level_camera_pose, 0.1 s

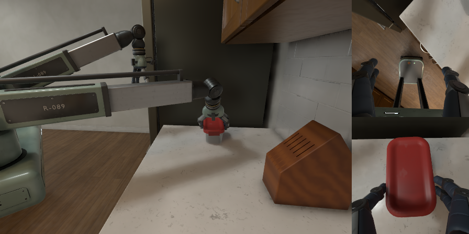R 175 295 784, 17 82 55, 98 -9 -18, 92, tips 0 -55 146, 12 54 147, -12 54 147. L -173 114 879, 0 100 0, 60 0 -80, 126, tips 0 75 145, 12 -74 147, -12 -74 147. Camera 376, 0 30 95, 100 2 0
R544574446517582555598491482092t500500500i500500500m500500500 L457529470500600500560500420126t500500500i500500500m500500500

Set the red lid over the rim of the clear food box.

R545574446517582555598491482077t500517500i500487500m500487500
